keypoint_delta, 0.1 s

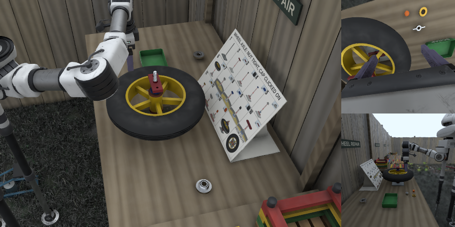R -153 802 1072, 0 100 1, -24 -1 97, 110. Base. Camera 1823, 0 71 70, 100 -1 0

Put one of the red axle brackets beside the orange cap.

R533475463500500499500501499 B500500500
